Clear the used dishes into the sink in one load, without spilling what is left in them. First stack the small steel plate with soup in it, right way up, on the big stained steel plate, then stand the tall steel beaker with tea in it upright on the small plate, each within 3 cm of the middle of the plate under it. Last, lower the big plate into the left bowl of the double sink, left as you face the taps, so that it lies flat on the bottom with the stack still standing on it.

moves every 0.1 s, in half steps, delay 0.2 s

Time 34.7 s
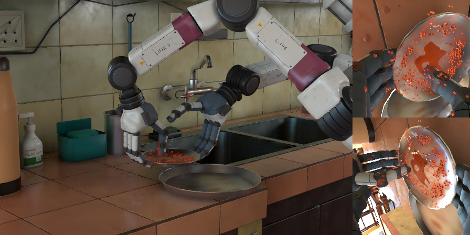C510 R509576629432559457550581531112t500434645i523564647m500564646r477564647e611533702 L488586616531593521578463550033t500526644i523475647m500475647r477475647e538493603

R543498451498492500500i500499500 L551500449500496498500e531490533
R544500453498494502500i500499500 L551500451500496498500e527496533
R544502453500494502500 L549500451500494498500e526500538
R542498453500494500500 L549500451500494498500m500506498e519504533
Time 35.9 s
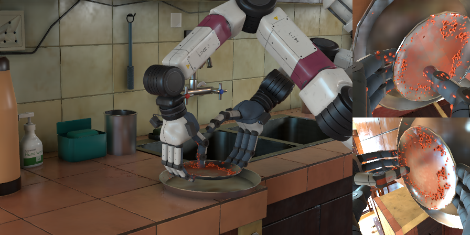C510 R531578607436559450546581537112t500434645i523564647m500564646r477564647e612528701 L512588591529593523573462557033t500526644i523476646m500476646r477475647e549492619

R500518498 L502518502
R500512498 L502512502
R500508498m500495501 L502510500
R500506500 L500508498i500501500
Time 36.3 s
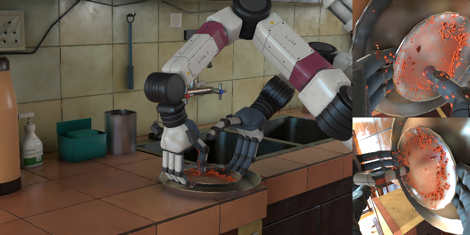C510 R531582606436559450546581537112t500434645i523564647m500564647r477564647e611531701 L512592591529593524572463558033t500526644i523476646m500476646r477475647e547496622

Rr500498500 L498504498
R502502502 L498500498
R502500502i500501500 L498500498m500504500
R503500504 L497500496m500503500
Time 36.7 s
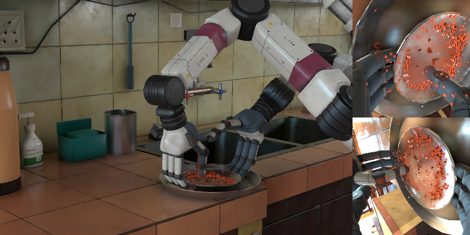C510 R532583606436559450546581536111t500434645i523563647m500563647r477563647e611532701 L512593591529593524572462558032t500526644i523476646m500477646r477475647e546497621

R505500503i500503499m500498500r500501500 L495500495i500499500m500502500
R507498505m500499500r500502500 L493498495
R507496507 L493496493m500500499
R508492509m500501500 L493492493m500498500
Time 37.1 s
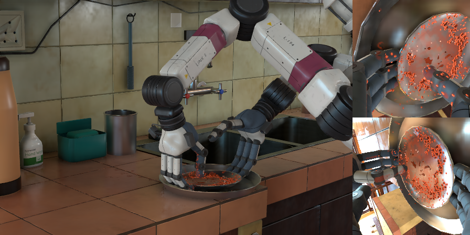C510 R532583607436558450545581536109t500434645i523562647m500561648r477562647e611533702 L511593590529593524572462558030t500526644i523476646m500479646r477476647e545497621

R507482505m500502499 L493482495m500497500
R505474503i500500501m500503499 L495474497m500497501
R505470503i500499500 L497470496
R505470503 L497470496
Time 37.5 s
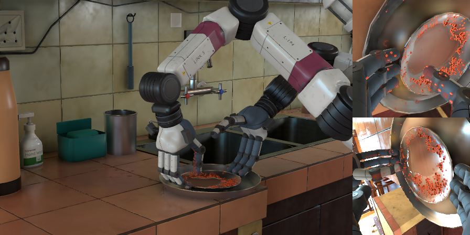C510 R534580608436558450545581536110t500434645i523565646m500562647r477564647e613531704 L509590589529593524572462558031t500526644i523476646m500477646r477476647e545496620

R502478502 L498478498e506502509
R500486500 L498486500e501512516
hold
hold
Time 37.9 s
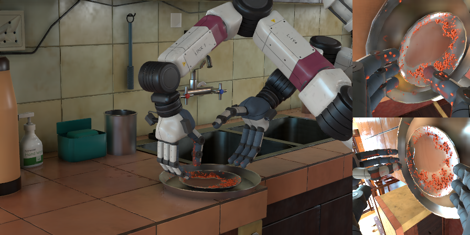C510 R535575609436558450545581536112t500434645i523564646m500564646r477564647e614527704 L509585588529593524572462558033t500526644i523476646m500476647r477476647e547495620

hold
hold
R500500502
hold
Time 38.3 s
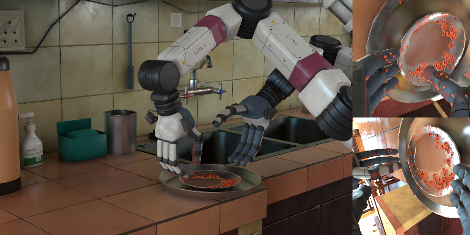C510 R535574609436558450545581536112t500434645i523564646m500564646r477564647e614526704 L509584588529593524572462558033t500526644i523476646m500476647r477476647e546496621

Rt500505500i500494500m500495500r500495500 L500498500t500505500i500494500m500494500r500494500
R503498504t500512500i500487500m500488500r500488500 L495492503t500514500i500486500m500486500r500486500
R507498507i500487500m500488500 L487484509t500522500i500479500m500479500r500479500
R515494513t500509500i500487500m500488500r500489500 L479472518t500527500i500474500m500475500r500474500
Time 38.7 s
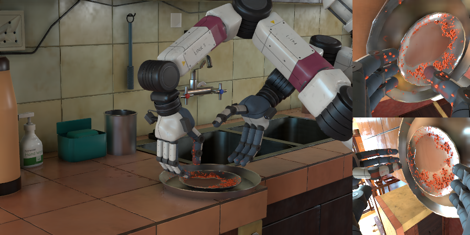C510 R535574609436558450545581536107t500437645i523561646m500561646r477561647e614526704 L509584588529593524572462558037t500528645i523473646m500473647r477473647e546496621

R520494516t500506500i500487500m500488500r500488500 L471462526t500528500i500474500m500472499r500476499
R518496519502500498500t500505500i500487500m500488500r500488500 L465458538501502504500t500526501i500474500m500477500r500474500
R516500517503498495500t500506500i500488500m500488500r500488500 L461462551502502510500t500517501
R513502516505498495500t500509500i500488500m500488500r500488500 L458474566503504516500t500510500m500490499e520500520
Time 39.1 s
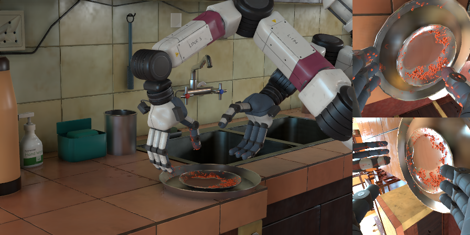C510 R538573612436558450546581536082t500447645i523544646m500546646r477546647e617525707 L503577593529593523573463558096t500557645i523443647m500443647r477444647e547495621

R513504514505498495500t500510500i500488500m500488500r500488500 L458484578506506521500t500506499e526504529
R513508512505498493500t500510500i500488500m500488500r500488500 L458490584507506525500t500505499i500499500e528504529
R511508512507498493500t500510500i500490500m500488500r500488500 L458490588507506527500t500503499e530502527
R511508512507498493500t500511500i500495500m500495500r500495500 L457490590506506527500e531506531
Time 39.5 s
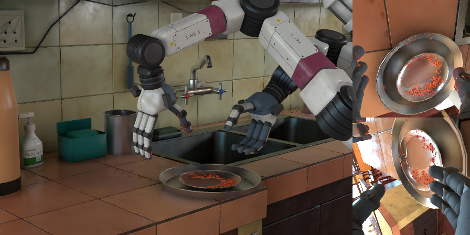C510 R541574615439562451548578539059t500455645i523530646m500532647r477532647e619522709 L494572607518595525579471554122t500570646i523430647m500430647r477430647e552495625

R511506512507498493500t500512500i500496500m500495500r500494500 L457488588506506527500e526508527
R511508512507498493500t500512500 L458490588507506527500e524512528
R511512514507498493500i500501500m500499500r500499500 L457494588507504525500
R511510514507498493500t500506498i500496499m500496499r500495499 L458492588507502523500
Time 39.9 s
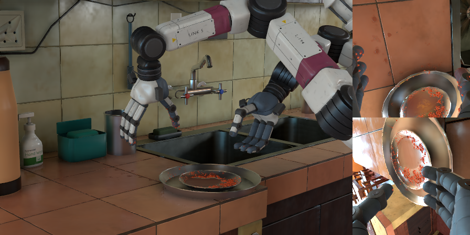C510 R544576618443568453552574544039t500467645i523522646m500523647r477523647e621519709 L485570626501596528586485549125t500572645i523429647m500430646r477430647e558496631

R511508512507498493500t500504500i500499500m500499500r500499500e506490501 L465488580506498521500
R510508510507498493500t500505499i500498500m500498500r500497500e504492499 L473488571505494517500
R511510512507498493500t500510497i500496499m500496499r500496498e505494503 L476492564504490511500e511506512
R511510514505498493500t500502500i500499500m500499500r500500499e503498504 L478492562504488509500e507498507
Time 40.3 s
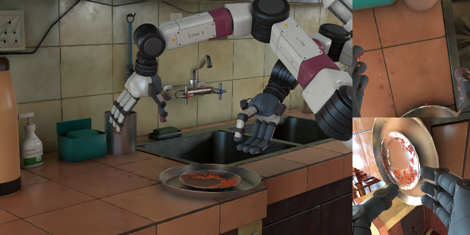C510 R546578621447573456555569548029t500474645i523520646m500521646r477520647e622518709 L476568645486594532587496548125t500572645i523429647m500430646r477430647e562499636

R511508512505496493500i500502501m500501501r500502501 L481488559505486507500e508494498
R511508512507496493500i500503501r500503501 L483486558505482505500e506498501
R511508512507498493500 L483488558505480503500e504498499
R511508512507498493500m500501500 L484488560505480503500e502502502
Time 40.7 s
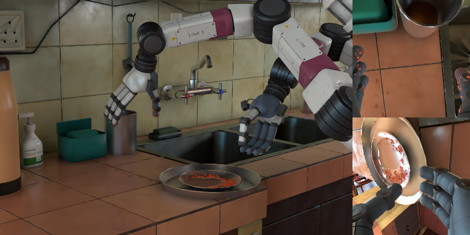C510 R548580623452576457557564551023t500478644i523519646m500519646r477519646e623517710 L472566656478592533584500555125t500572645i523429647m500430646r477430647e563500638

R511510512507498493500 L485486558505482503500e496506503
R509510513507498493500 L483490558503482504500e495510505
R509508513507498493500 L484490554503482504500
R510506508505498495500 L491490536503488504500
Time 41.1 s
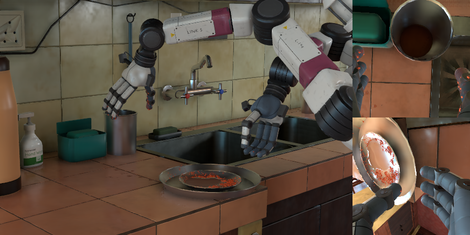C510 R551582626457582461560558556026t500477645i523521647m500521647r477521646e623517711 L468563670471590532574500568125t500572645i523429647m500430646r477430647e563501638

R507506507503500495500 L495494524502492502500
R503504505
hold
hold
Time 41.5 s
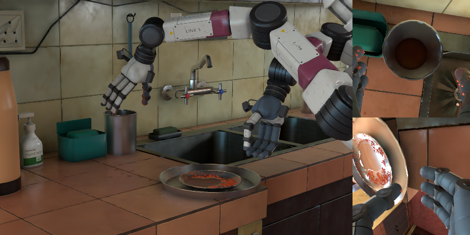C510 R552583628461584463561554558026t500477645i523521647m500521647r477521646e623517711 L466562678467590530567500574125t500572645i523429647m500430646r477430647e562503640

hold
L500502502
L498506502
L495510505
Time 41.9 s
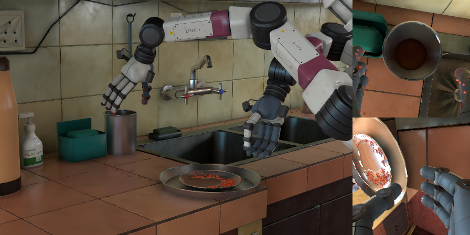C510 R553583628461584463561554558026t500477645i523521647m500521647r477521646e624517711 L466561678467589530567500574125t500572645i523429647m500430646r477430647e562504640

L489522508
L486532513t500498500i500503500m500502500r500502499
L485534515t500496501i500501500m500502501r500501500
L487532515t500498500i500502500m500502501r500502500
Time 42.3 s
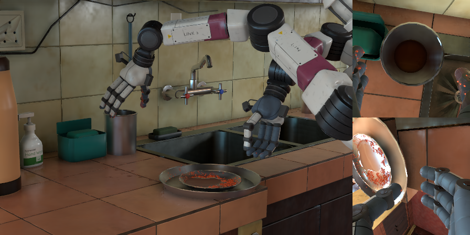C510 R553583628461584463561554558026t500477645i523521647m500521647r477521646e623517711 L465565679467589530568500574125t500572645i523429647m500430646r477430647e561505640

L488530513t500497501m500503501
L490528510t500501500i500499500m500499500r500499500
L491524508t500497501i500501500m500501500r500501500
L495516505t500493502i500503501m500503501r500503501
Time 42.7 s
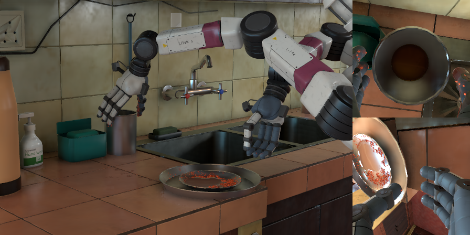C510 R553583628461584463561554558026t500477645i523521647m500521647r477521646e623517711 L462571682467589530567500574119t500569646i523432647m500432647r477432647e557510641

L496508503t500492502i500505501m500504501r500505501
Lt500503499i500499500m500498500r500499500
L500500500t500505498i500498499m500498499r500498499
Lt500502498i500502499m500501499r500501499
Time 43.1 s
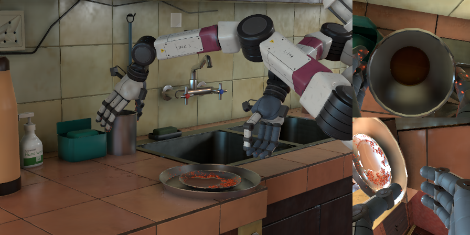C510 R553583628461584463561554558026t500477645i523521647m500521647r477521646e623517711 L461575683467589530567500574112t500564647i523434648m500435648r477434648e555512641

Lt500491498i500510499m500509499r500510499
Lt500489499i500511499m500510499r500511499
Lt500490500i500511500m500510500r500511500
Lt500494500i500511500m500511500r500511500
